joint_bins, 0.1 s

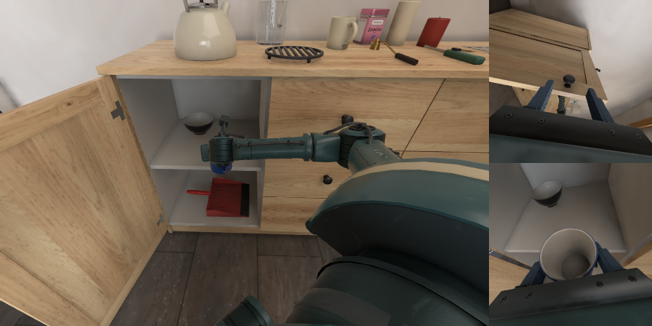R joints 59 61 -72 105 18 -75 86, 571 -393 561, 68 -45 -58, -54 -84 1, 79. L joints 97 57 -126 70 -151 -65 -30, 574 269 679, 35 -94 0, 0 0 100, 63. Torso joints 23. Camera 93 -59 964, 58 -54 -61, -68 -73 0

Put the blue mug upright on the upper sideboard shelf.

133 122 126 106 132 141 120 160 129 128 128 128 128 128 129 145 127
